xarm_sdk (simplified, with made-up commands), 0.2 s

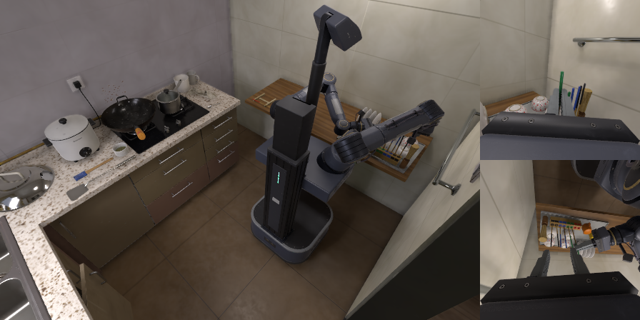R 189 -372 1048, 53 13 -84, -24 97 0, 40. L 333 -262 933, 62 -79 3, -79 -62 4, 4. Base. Camera -914 -439 1782, 49 50 -72, 69 -73 -3
right.set_servo_cartesian([189.2, -372.0, 1047.7, -179.8, 33.1, -166.2])
right.set_gripper_position(309)
left.set_servo_cartesian([333.2, -261.7, 933.4, 52.0, -87.4, 76.0])
left.set_gripper_position(29)
base.move(0.0, 0.0, 0.0)

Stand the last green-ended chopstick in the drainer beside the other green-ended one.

right.set_servo_cartesian([189.1, -371.9, 1047.7, -179.8, 33.1, -166.1])
left.set_servo_cartesian([333.2, -261.7, 931.2, 52.4, -87.4, 75.6])
left.set_gripper_position(0)
base.move(-0.2, 0.1, 0.0)
